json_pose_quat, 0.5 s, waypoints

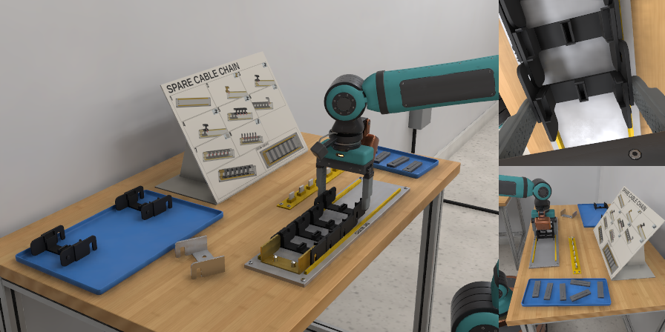R 328 171 902, 0 0 -100, 97 25 0, 93. Camera -521 1189 1504, 70 -61 -37, -67 -75 -2
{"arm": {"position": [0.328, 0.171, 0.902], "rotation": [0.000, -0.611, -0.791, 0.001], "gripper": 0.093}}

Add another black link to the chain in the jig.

{"arm": {"position": [0.328, 0.170, 0.886], "rotation": [0.000, -0.615, -0.789, 0.000], "gripper": 0.083}}
